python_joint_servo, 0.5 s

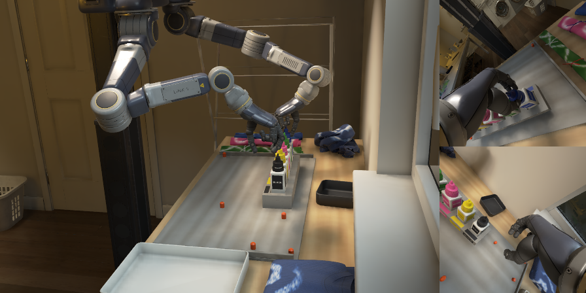R joints 85 53 -91 106 52 -62 4, 464 -299 226, 0 0 -100, 97 26 0, 37, tips 15 21 124, 24 72 125, 6 73 125, -10 40 66, -21 39 59. L joints 1 70 -92 28 102 -103 -150, 492 83 152, 0 -2 -100, 100 5 0, 22, tips 16 -29 124, 24 -65 125, 5 -66 125, -10 -42 56, -22 -41 51. Torso joints 734. Base. Camera 652 -1601 674, -22 92 -32, 97 22 -5
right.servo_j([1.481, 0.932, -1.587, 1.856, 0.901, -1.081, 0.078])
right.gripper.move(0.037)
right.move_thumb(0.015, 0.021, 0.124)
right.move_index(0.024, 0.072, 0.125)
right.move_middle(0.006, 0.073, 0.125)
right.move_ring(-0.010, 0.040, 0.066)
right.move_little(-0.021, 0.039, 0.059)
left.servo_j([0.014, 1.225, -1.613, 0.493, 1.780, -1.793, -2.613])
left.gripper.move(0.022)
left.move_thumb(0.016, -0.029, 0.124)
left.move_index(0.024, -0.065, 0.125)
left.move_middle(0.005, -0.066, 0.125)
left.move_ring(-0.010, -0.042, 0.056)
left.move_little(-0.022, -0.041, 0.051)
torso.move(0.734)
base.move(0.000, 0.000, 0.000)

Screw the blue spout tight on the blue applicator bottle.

right.servo_j([1.481, 0.933, -1.586, 1.856, 0.902, -1.082, 0.078])
right.move_middle(0.006, 0.074, 0.125)
right.move_little(-0.021, 0.039, 0.060)
left.servo_j([-0.059, 1.249, -1.706, 0.460, 1.756, -1.828, -2.813])
left.gripper.move(0.007)
left.move_thumb(0.016, -0.055, 0.114)
left.move_index(0.022, -0.050, 0.120)
left.move_middle(0.005, -0.054, 0.120)
left.move_ring(-0.010, -0.043, 0.056)
left.move_little(-0.021, -0.041, 0.052)
